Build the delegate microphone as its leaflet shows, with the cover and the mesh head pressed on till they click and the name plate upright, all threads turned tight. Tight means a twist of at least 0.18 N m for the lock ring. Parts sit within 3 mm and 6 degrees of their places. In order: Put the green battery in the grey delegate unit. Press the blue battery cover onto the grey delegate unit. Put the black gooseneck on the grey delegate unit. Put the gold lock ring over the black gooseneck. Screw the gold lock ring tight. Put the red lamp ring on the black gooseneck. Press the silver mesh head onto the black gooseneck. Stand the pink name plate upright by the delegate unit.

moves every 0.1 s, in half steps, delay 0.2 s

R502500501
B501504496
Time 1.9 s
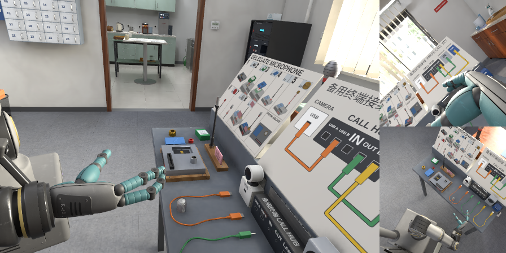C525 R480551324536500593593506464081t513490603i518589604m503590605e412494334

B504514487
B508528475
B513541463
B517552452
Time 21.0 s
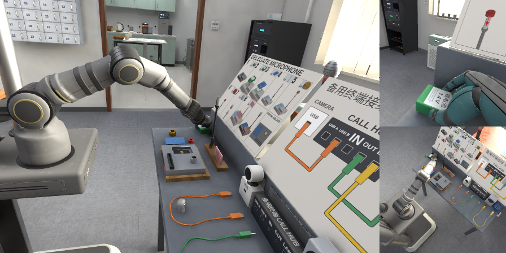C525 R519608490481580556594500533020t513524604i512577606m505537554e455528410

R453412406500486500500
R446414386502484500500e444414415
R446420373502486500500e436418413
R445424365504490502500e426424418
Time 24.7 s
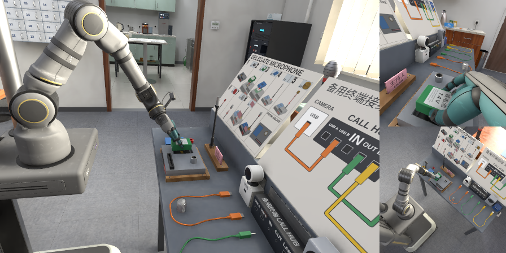C525 R497598432560580509516500401021t513524604i512577606m505538552e431503413

R504502500
R506504500498498500500
R508508502498496500500
R508508502
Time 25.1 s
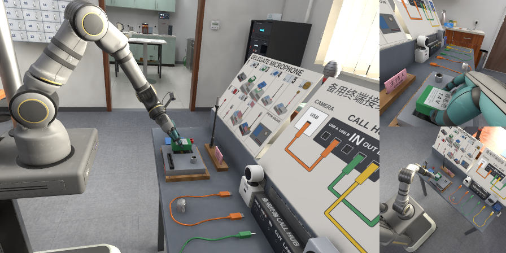C525 R498598432560580509516500401021t512524604i512577606m505538552e432504413

R506510500
R504510500
R502512500
R500512500
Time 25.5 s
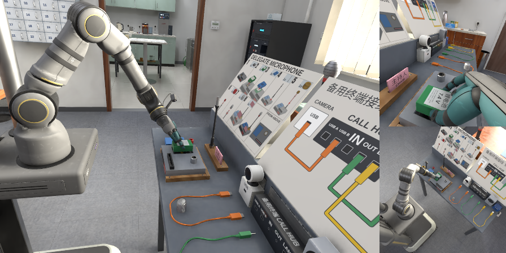C525 R499600433559580510517499402021t512524604i512577606m505538552e433505414

R500512498
R500512498
R500514498
R500514500
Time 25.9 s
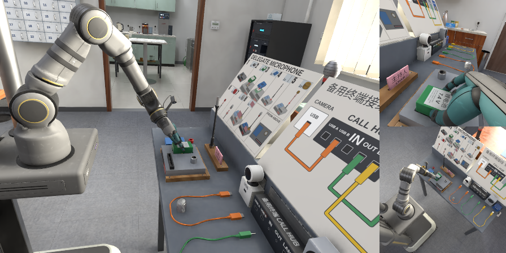C525 R499601433560580510517499402021t512524604i512577606m505538552e434506414

R500514500
R500512500
hold
R502508498t501517494
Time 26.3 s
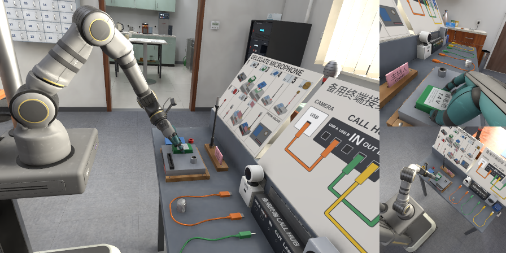C525 R499603433560580510517499402021t513524604i512577605m505538552e435507415

R502498498
hold
hold
hold
hold
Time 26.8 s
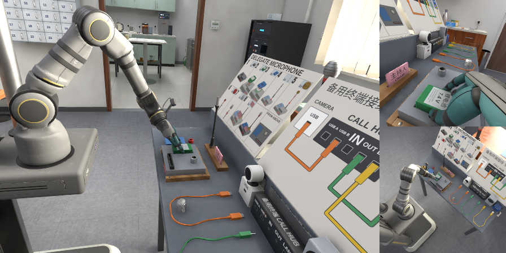C525 R499603433560580510518499402021t513524604i512577605m505538552e435507415

hold
R502500498t500512497i501487500
Rt500503499i500497500
Rt500499500i500501500
Rt500498500i500501500
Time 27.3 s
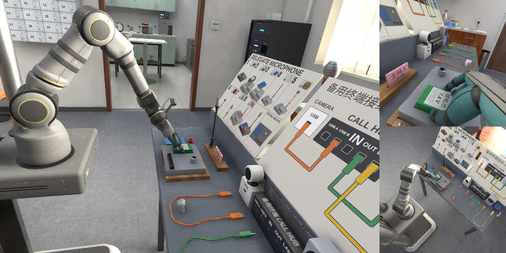C525 R499603433560580510518499402022t512523604i512577605m505538552e435507415

Rt500498500i500501500
Rt500497500i500502500
Rt500489501i501506500m500499502
Rt500474500i501509499m500499506
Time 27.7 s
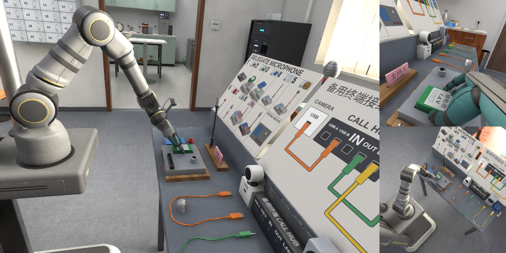C525 R499603433560580510518499402025t513522604i512580605m505538552e435507415

Rt500468499m500499507
Rt499473497m500499506
Rt500493499i501500500m500500504
Rt500504501i500498501m500500503
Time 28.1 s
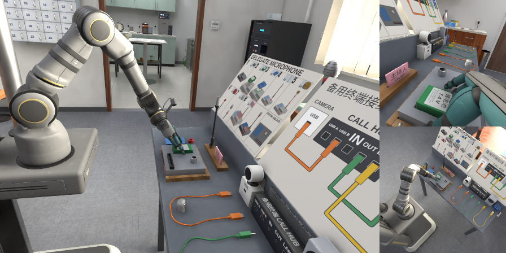C525 R499603433560580510518499402059t513491604i513588604m505536559e435507415

Rt500507502i500497501
Rt500504501i500496501
Ri500496501
Rt500501500
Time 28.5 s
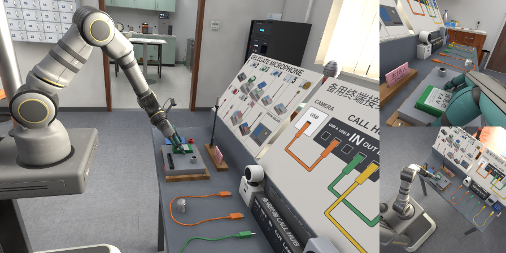C525 R499603433560580510518499402053t513495605i513585605m505536562e435507415

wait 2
Ri499502498
Ri499502498
Ri499503497
Ri500503497
Ri500502498
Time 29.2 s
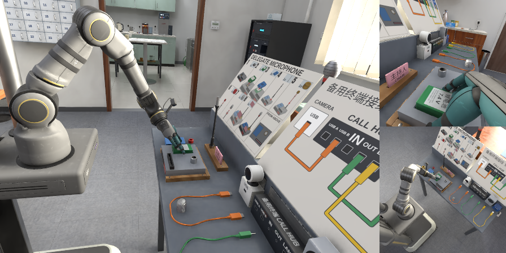C525 R499603433560580510518499402051t513496605i512582606m505536562e435507415

Ri500501500
hold
Ri500499501
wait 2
R486480497
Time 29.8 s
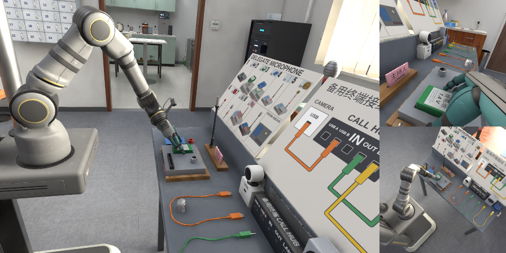C525 R499603433560580510518499402051t513496605i512583605m505536562e435507415

R470462499
R447450521
R428450548500498498500
R422470582502496498500
R423492604
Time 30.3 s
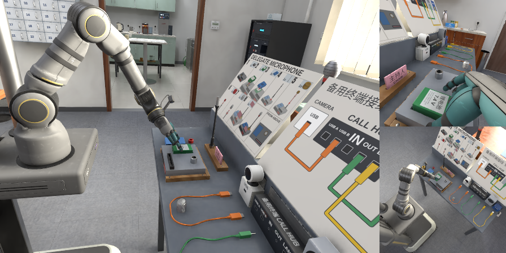C525 R494599434560580510518499402051t513496605i512583605m505536562e430503414

R441512601502496498500
R460524586502498498500
R481526559
R496522534
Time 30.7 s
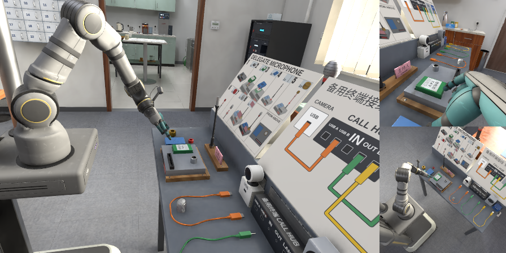C525 R483597448561579512519499402051t513496605i512583605m505536562e429505420

R503516516
R504508506
hold
hold
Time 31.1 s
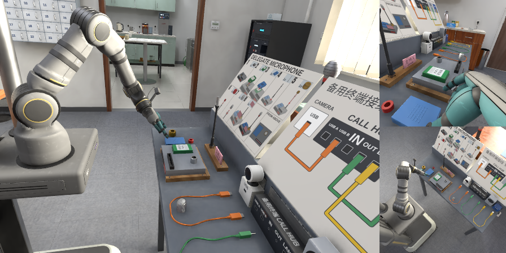C525 R482600454561578512520500402051t513496605i512583605m505536562e431508423

hold
R510510500t500502500i500497500
R520524503t500503501i500496501
R530536505t500510501i501489501m500500498
R536544506t500501500i500498500m500501500
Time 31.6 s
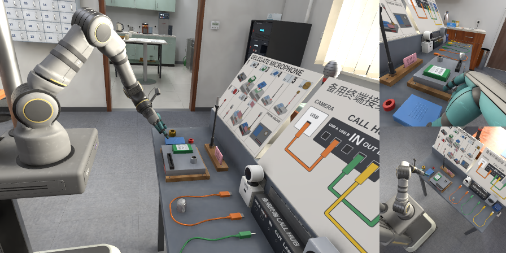C525 R483601454561578512520500402049t513497605i512581605m505536562e432509424

R536542506t500507501i500492501m500500499
R532540504t500497499i500505499m500500501
R528534503
R522528503
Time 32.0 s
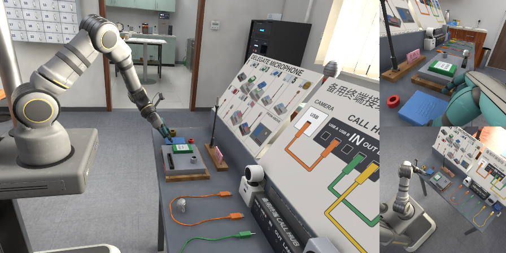C525 R488607455561578512520500402040t513503606i512574606m505537561e436514427

R516518501
hold
R504504498
hold
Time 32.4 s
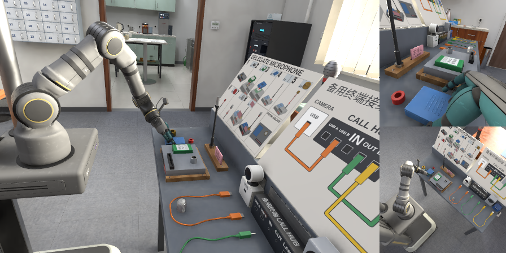C525 R491611456561578512520500402046t513500605i513579605m505536562e438517428

hold
Rt500502500i500496500
Rt500504500i500494500
Rt500504500i500494500
Rt500504500i500494500
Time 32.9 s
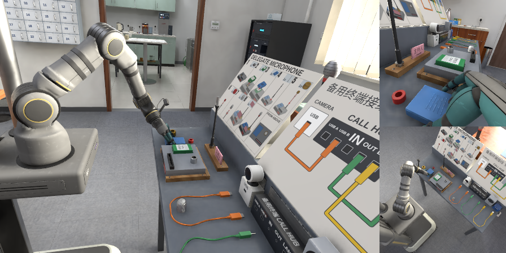C525 R491612456561578512520500402043t513501605i513576605m505536562e438517428

Rt500504500i500494500
Ri500494500
Rt500499500i500498500
Rt501509500i501490500m500500499
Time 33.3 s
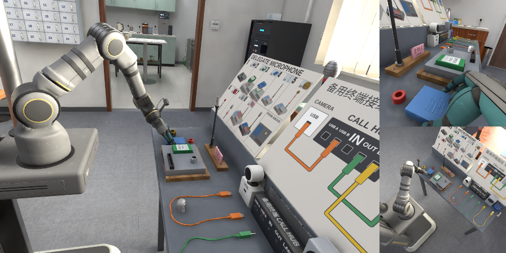C525 R491612456561578512520500402037t513504605i513570605m505536562e438517428

Rt501520499i502481498m500500497
Rt501528496i502475495
R500498500m500500497
R500488498t501528496i502474494m500500497
R502474496
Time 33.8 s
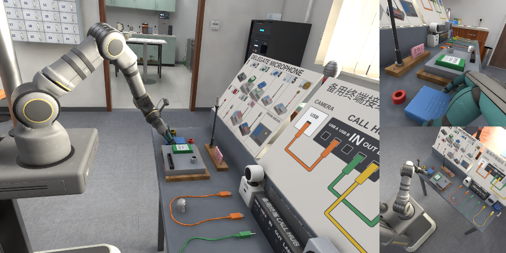C525 R491612456561578512520500402034t513506605i512568605m505536559e438517428

R505450484m500500497
R510430467
R517418439
R522418413m500500498
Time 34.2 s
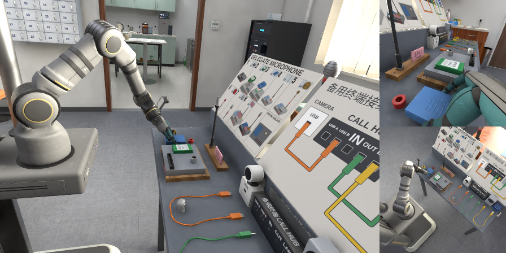C525 R492606454561578512520500402034t513506605i512568605m505537556e436513425

R527442393500498500500
R528468384
R525490397m500501499
R520502415
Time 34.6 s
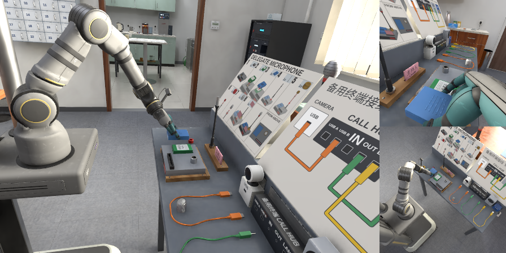C525 R495596441561578513521500402034t513506605i512568605m505537554e431504415

R513506443
R508510466
R505508482
hold
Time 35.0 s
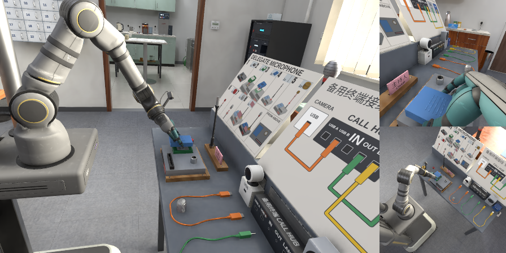C525 R498597430561578513521500402034t513506605i512568605m505538553e429502411

hold
hold
hold
hold
R504502500500498498500
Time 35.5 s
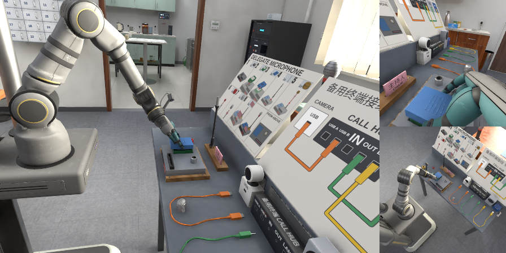C525 R498598429561578513521500402034t513506605i512568605m505538553e430502411

R506502500
R510504500498498498500
R510504498498498498500
R508506498
R504508498
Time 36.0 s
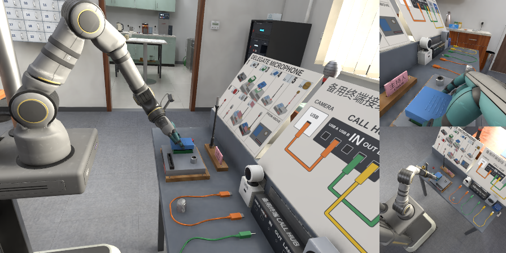C525 R499598429561578513522499402034t513506605i512568605m505538553e430503411

R502510500
R500512500
R502514500
R502514498
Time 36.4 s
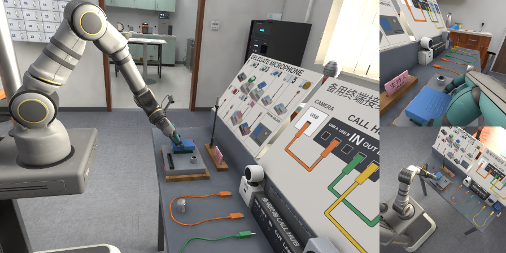C525 R499600429562578513522499403034t513506605i512568605m505538553e431503412

R502514498t500528496
R500514498
R500514500
R500514500
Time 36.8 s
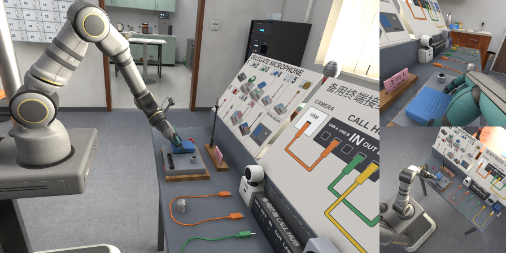C525 R499602429562578513522499403034t512506605i512568605m505538553e433504413

R500514498
R502518498
R502520500500500500500
R502522500
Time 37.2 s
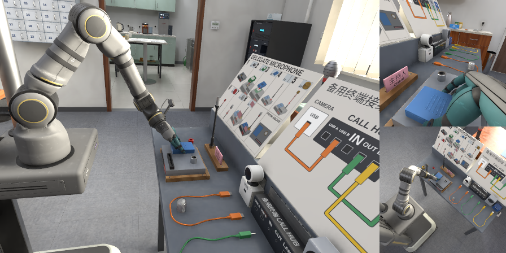C525 R499603429562577513522499403034t513506605i512568605m505538553e434505413

R502500500
Rt501527496i503474494
hold
hold
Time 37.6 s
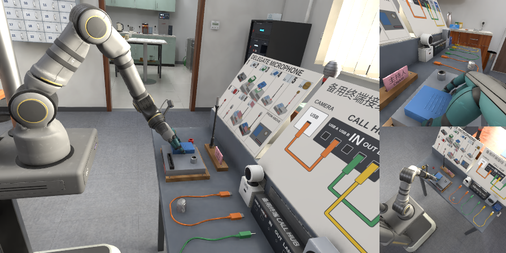C525 R499603429562577513523499403034t514506605i513568605m505538553e434505413

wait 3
R502498500
R502496500
R502494500
hold
hold
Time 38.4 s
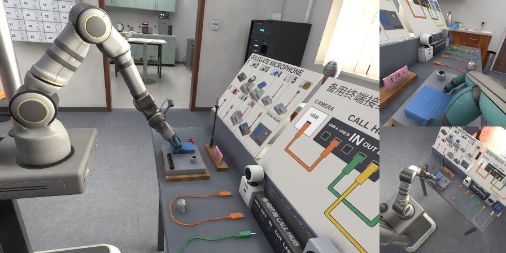C525 R499603429562577513522499403034t514506605i513568605m505538553e433505413

hold
R500500498
hold
hold
hold
Rt503527496
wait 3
Rt502520498i501481497
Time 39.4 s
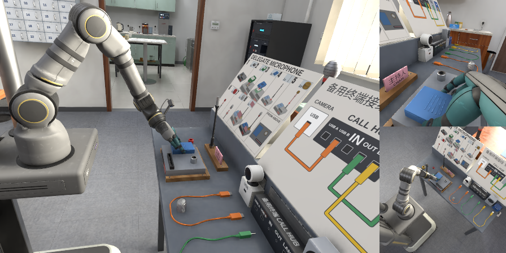C525 R499603429562577513522499403035t514506605i513568605m505538553e433505413

R502496500t500506500i500494500
R502494500t500499500i500501500
Rt500499500i501501500
Rt501498500i501501500
Rt501498500i501502500
Rt500494500i500508500m500500502
Rt499494500i499510500m500499505
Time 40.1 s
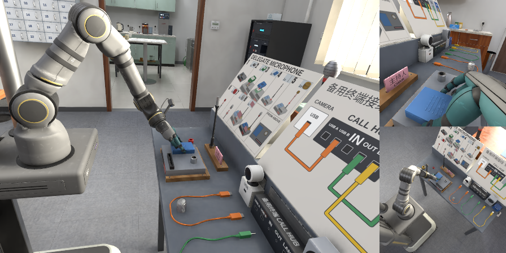C525 R499602429562577513522499403039t514503605i514571605m505538553e433505413

R502500498t499497500i499507500m500500505
Rt499500500m500500505
Rm500500505
Rt500501500
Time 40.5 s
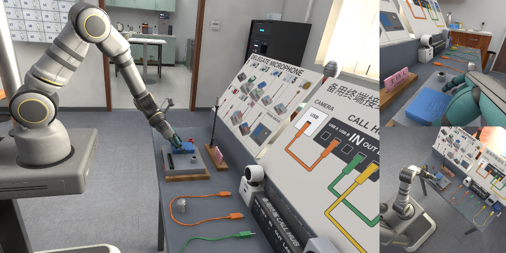C525 R499602429562577513522499403048t513498605i513580606m505537558e433505413

hold
hold
R498494498
R486480497
R482466499500500502500
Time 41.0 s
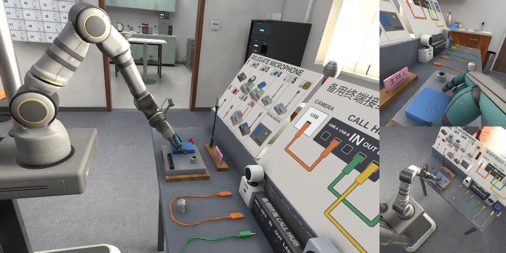C525 R499602429562577513522499403047t513499605i513580606m505537562e433505413

R507460520496500506500
R542464544493500512500
R567476557485500523500
R573490561482500533500
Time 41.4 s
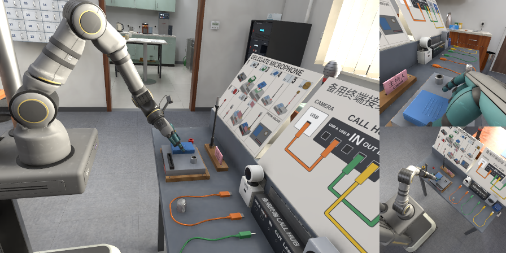C525 R498598430561578513522498403047t513499605i513580606m505537562e431503412

R573502557478500539500
R571512553480500539500
R568518545484500533500
R562516535487500525500
